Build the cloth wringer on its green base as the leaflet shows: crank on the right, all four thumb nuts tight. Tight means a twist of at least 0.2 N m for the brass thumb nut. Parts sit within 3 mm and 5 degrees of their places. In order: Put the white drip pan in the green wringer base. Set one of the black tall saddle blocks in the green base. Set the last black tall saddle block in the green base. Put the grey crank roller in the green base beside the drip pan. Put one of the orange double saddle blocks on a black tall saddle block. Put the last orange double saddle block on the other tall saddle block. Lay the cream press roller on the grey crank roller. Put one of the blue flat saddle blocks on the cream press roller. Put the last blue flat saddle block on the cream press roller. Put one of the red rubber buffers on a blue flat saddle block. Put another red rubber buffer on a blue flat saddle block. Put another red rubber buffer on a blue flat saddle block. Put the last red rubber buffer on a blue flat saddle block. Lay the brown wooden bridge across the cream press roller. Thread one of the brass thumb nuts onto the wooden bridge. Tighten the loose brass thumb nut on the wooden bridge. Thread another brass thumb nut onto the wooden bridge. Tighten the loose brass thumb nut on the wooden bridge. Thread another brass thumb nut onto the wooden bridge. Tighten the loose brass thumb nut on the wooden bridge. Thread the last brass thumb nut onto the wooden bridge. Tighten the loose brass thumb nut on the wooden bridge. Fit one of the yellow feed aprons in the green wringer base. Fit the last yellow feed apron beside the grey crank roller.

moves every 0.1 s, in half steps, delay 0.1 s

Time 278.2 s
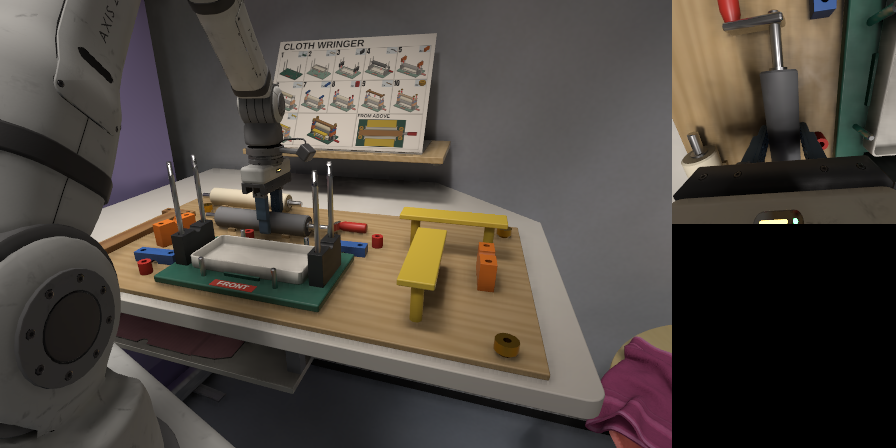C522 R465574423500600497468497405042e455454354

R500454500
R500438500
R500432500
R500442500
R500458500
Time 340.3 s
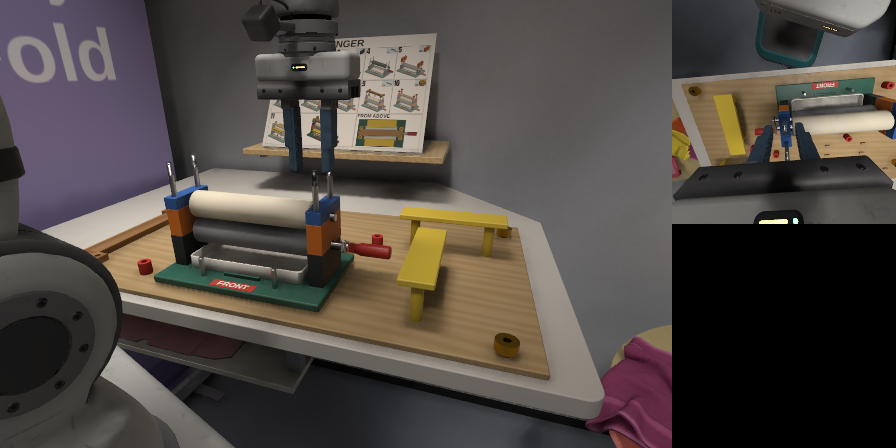C522 R491528364499600500406499533031e444434292

R532486550499526502500
R541516565500536500500
R550540577500544500500
R556552587499550502500
R557558590499552502500
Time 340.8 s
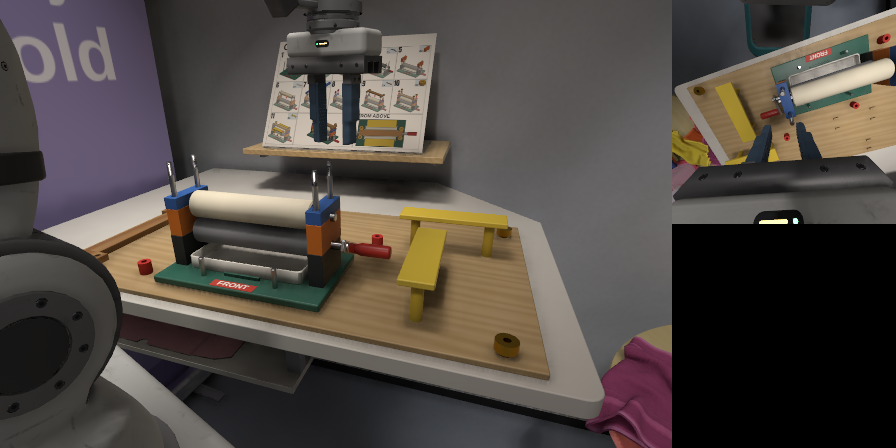C522 R498524375499600500415499553034e452435304

R556562587500550500500
R550574577502544499500
R542588567502538499500
R530596549502528501500
R520594532502518501500
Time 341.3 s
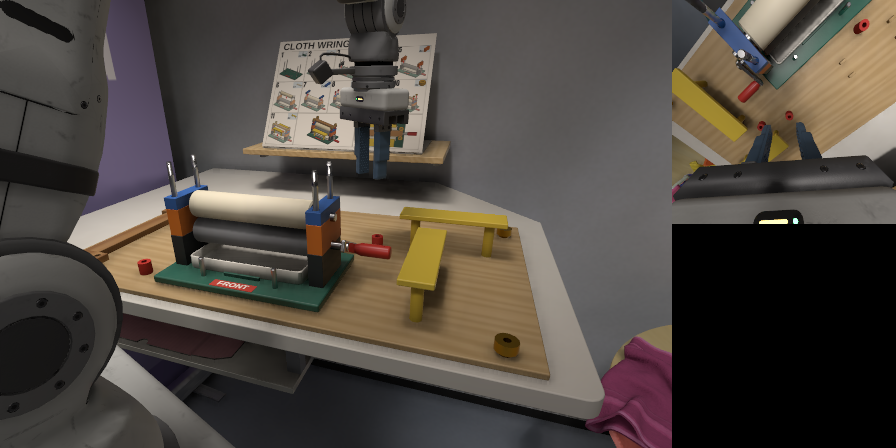C522 R513544399498600500448499586034e468443329

R510582517502510499500
R504566507
R499546502
R500528500500500500500
R500512500
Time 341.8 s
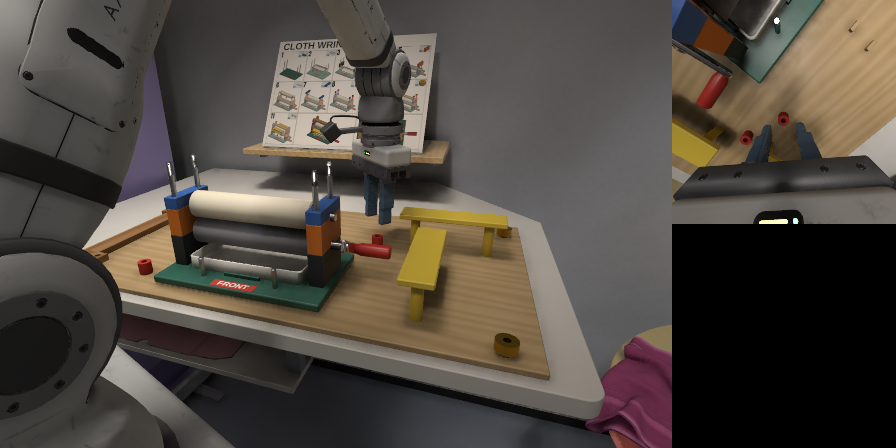C522 R516564404498600501456499590034e475450340

hold
hold
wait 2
R501510498
R499522498
R499534498
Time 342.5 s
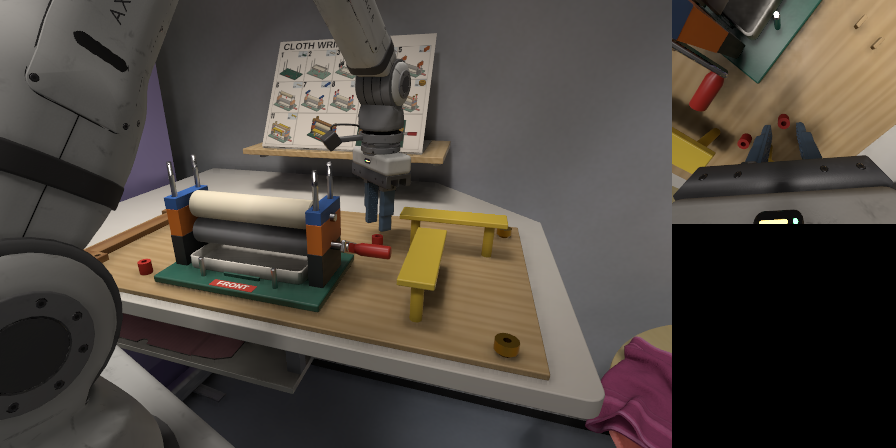C522 R516566403498600500456499590034e476451341

R500538500501498498500
R500530500
R500520500
R501510498
hold
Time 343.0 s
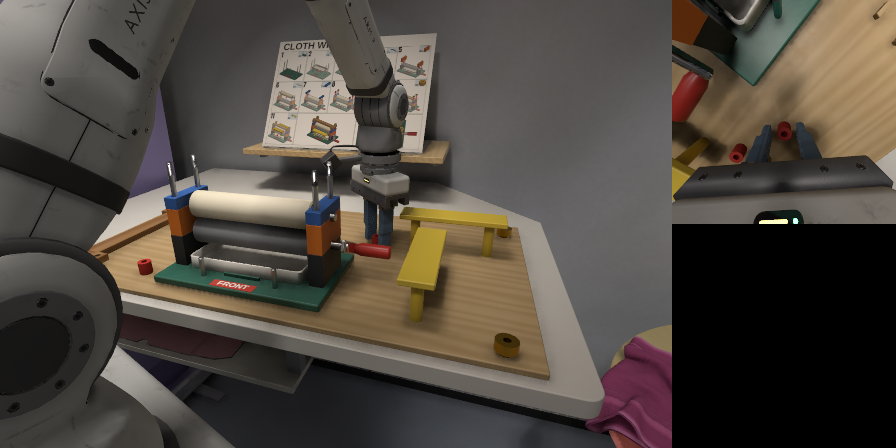C522 R515574403499600501455499590034e478453344

hold
R500498500500500500475
hold
hold
hold
hold
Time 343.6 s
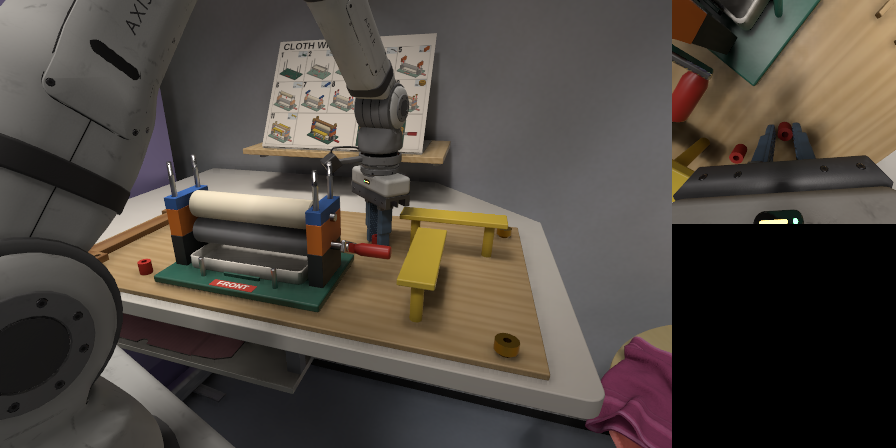C522 R516574403499600501455499590020e478453344

hold
hold
R500490500
R498478499
R498458499
R500444500
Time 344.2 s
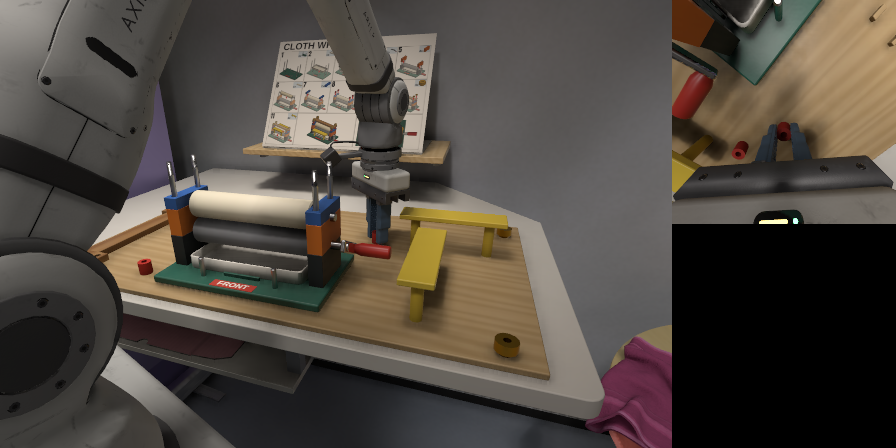C522 R515571403499600501455499590018e477452343

R500442500
R500450500
R500464500
R500478500
R500490500
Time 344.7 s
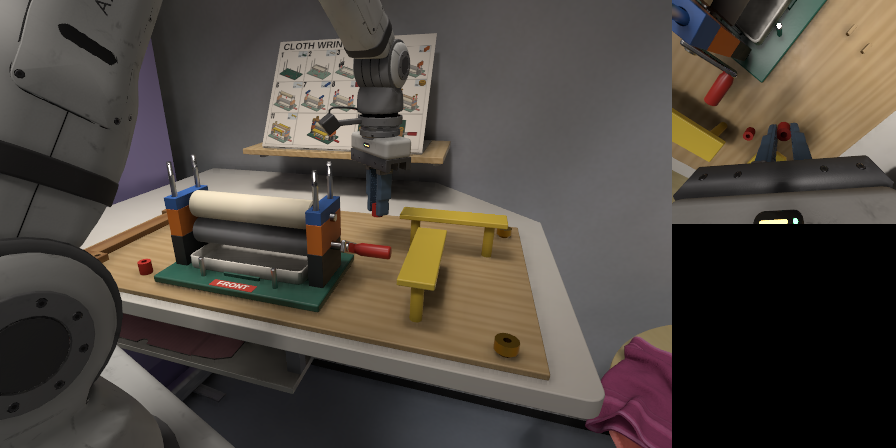C522 R515559403499600501455499590018e474448338

R500496500
hold
hold
R500486500
R499468498
R492440490
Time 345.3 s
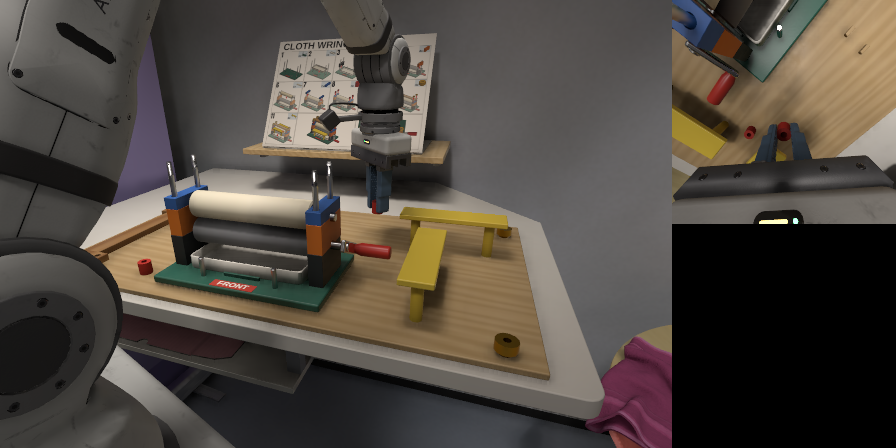C522 R515557403499600500455499590018e473448337

R481420476
R464408455
R449412435498500501500
R439422426
R439434426
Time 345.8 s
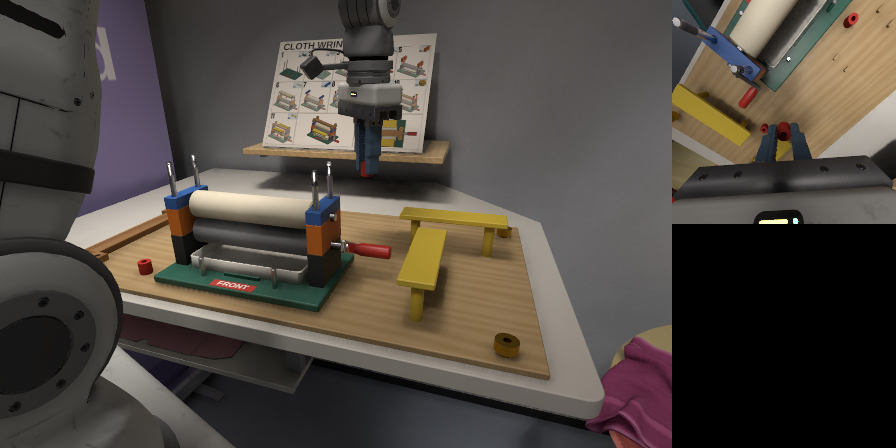C522 R509537395499600501456499590018e464440323

R449446435
R460458448
R472472466
R482482481
R492492492
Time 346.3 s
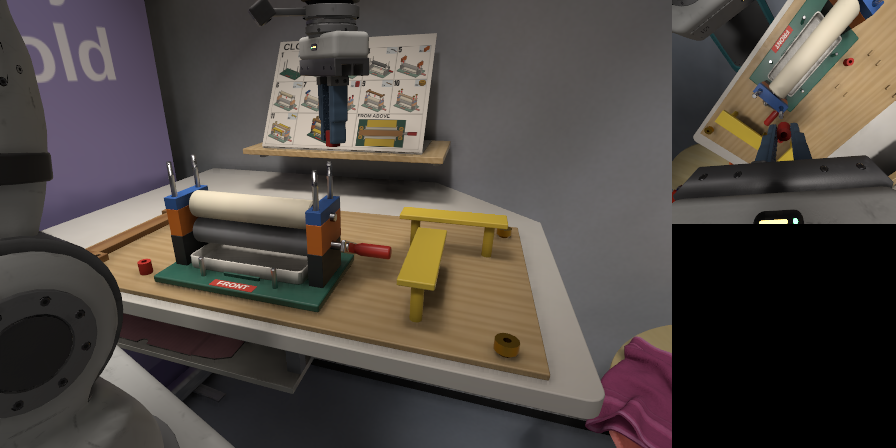C522 R497524380499600500456499590018e452435304

hold
hold
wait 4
R501510498
R501522498500502500500
R502530501
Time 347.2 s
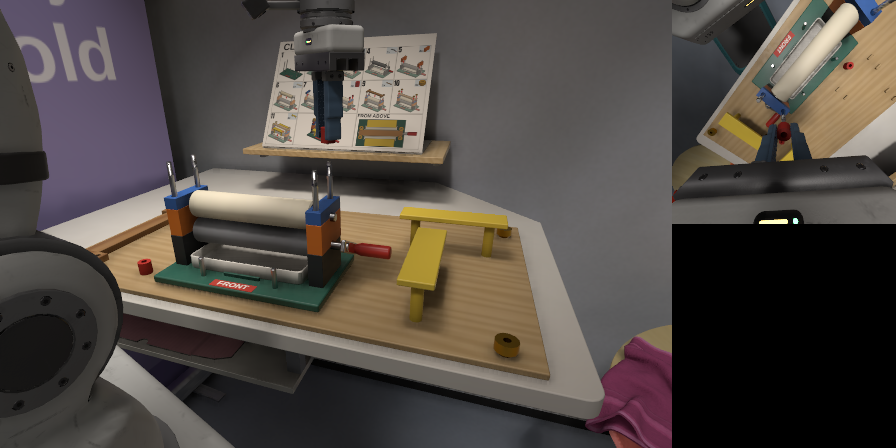C522 R496524379498600500456500590018e451435303

R502530501
R500528500
R498526499
R500524500
R500524500
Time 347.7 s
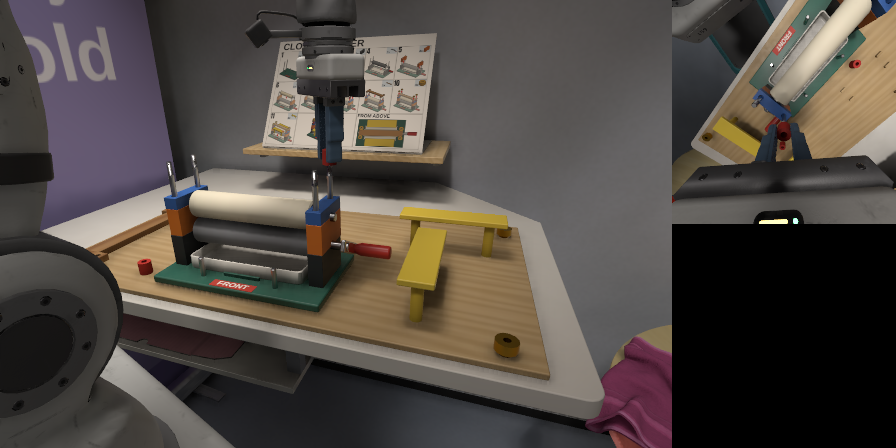C522 R496531379498600500456500590018e453435305

R500522500
R500518500
R500510500
hold
hold
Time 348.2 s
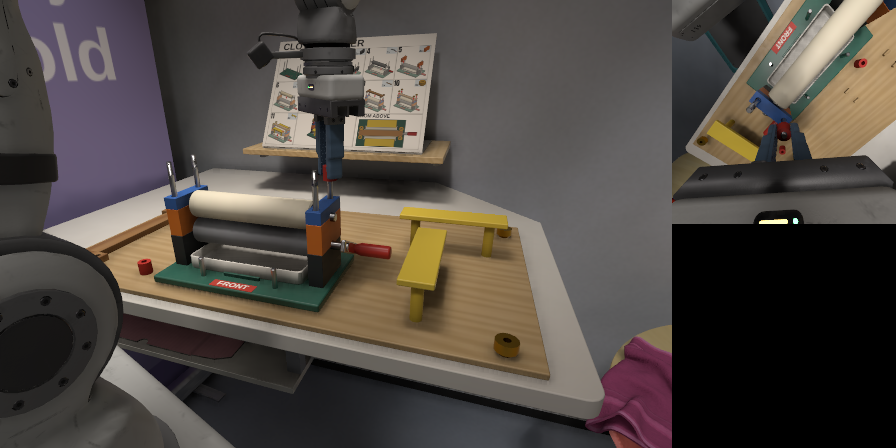C522 R496536379498600500456500590018e454435307

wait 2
R500510500
R500520500
R500526500
R500526500501500498515
R501522498500500500511
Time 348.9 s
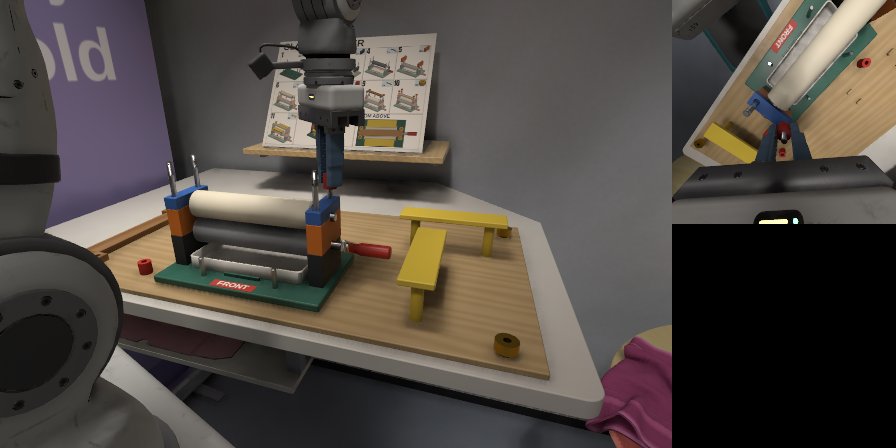C522 R496540379498600500456500590018e455435309

R500516500500500500500
hold
hold
hold
hold
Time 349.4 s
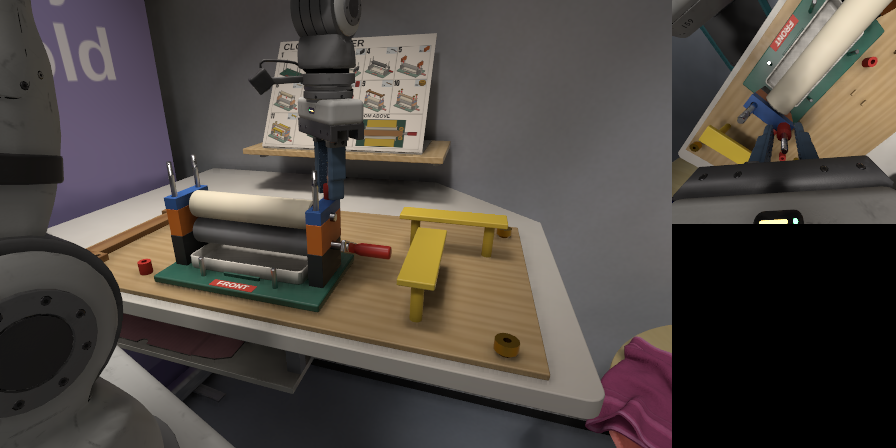C522 R496543378499600500456500590029e455436310

hold
R500488500
R500476500
R502466501
R506466502500496500500
R517478505500488500500
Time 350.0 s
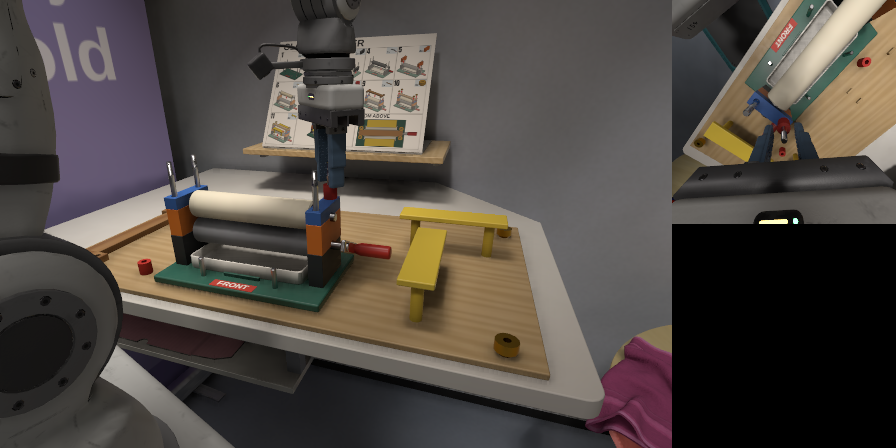C522 R496538379499600500456500590029e454435308

R532494511500478500500
R555508519500466500500
R572512525500454500505
R587516529500444500500
R593522533501440498500
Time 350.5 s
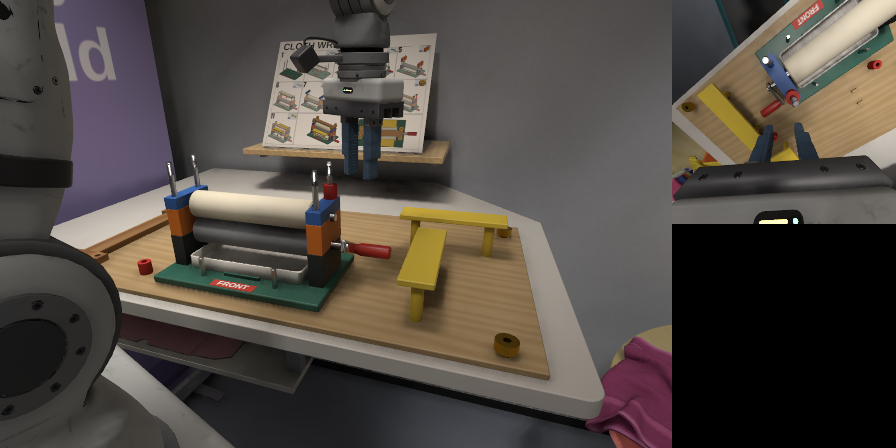C522 R509538383498600500432499573029e460437314

R591540532502442499500
R582558528502448499500
R561576520501460498500
R538584514501474498500
R519578507501488498500
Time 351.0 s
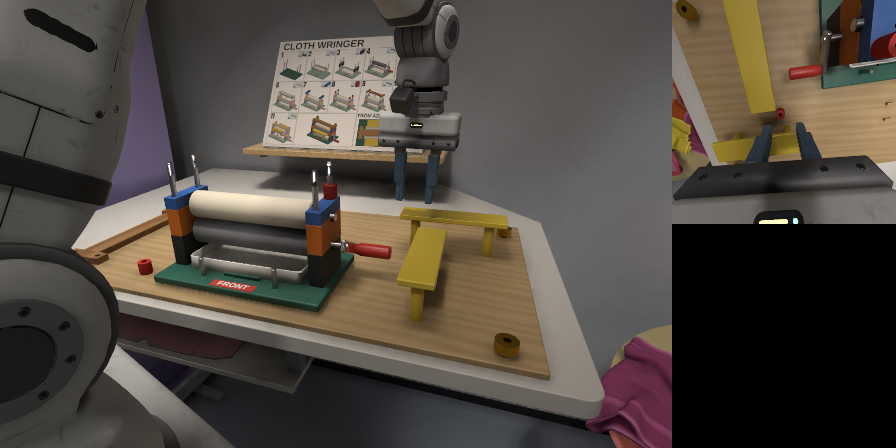C522 R529552390498600500407498536034e476445329

R508564502501494498500
R502544501
R500526500
R500512500
hold
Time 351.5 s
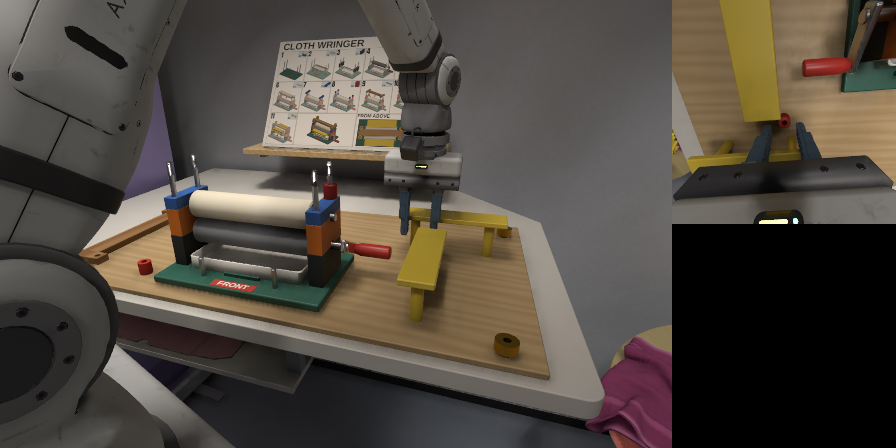C522 R531565391499600500405499532034e482450335

hold
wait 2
R498510499
R498522499499500502500
R498532499
R500536500
